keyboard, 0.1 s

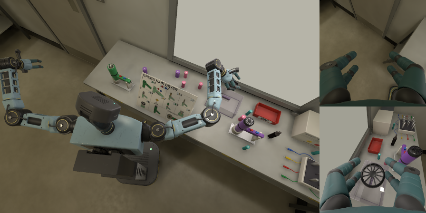R 462 896 556, 78 60 -17, -21 0 -98, 52, tips 19 -34 131, 19 34 131, -19 35 131, -19 -35 131. L -874 878 710, -10 80 59, 99 0 16, 70, tips 19 43 129, 19 -43 129, -19 -43 129, -19 43 129. Base. Camera 1997, -2 91 41, 100 2 0

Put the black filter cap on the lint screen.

R> a22 r3 w4 q4 ring 0 1 0 L> x1
